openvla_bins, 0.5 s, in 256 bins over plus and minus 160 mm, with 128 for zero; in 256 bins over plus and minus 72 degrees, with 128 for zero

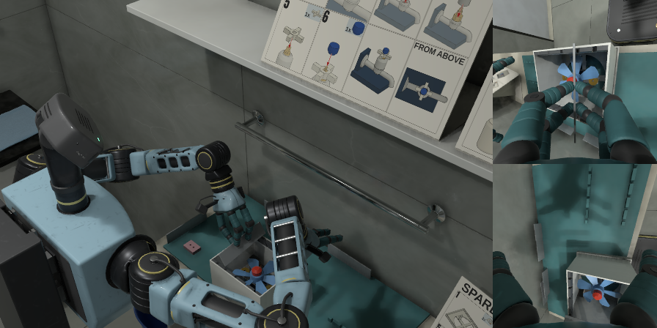R 152 244 1473, 32 63 71, -65 69 -32, 112, tips 18 -95 113, 19 92 114, -19 95 112, -19 -94 113. L -16 189 1578, 30 94 16, -56 4 83, 0, tips 19 6 131, 19 -7 130, -19 -7 130, -19 7 130. Camera 1264, -5 -80 -60

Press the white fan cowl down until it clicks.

128 128 128 128 128 128 255 128 128 128 128 128 128 128 128 128 128 128 128 128 131 131 128 128 128 0 128 128 128 128 128 128 128 128 128 128 128 128
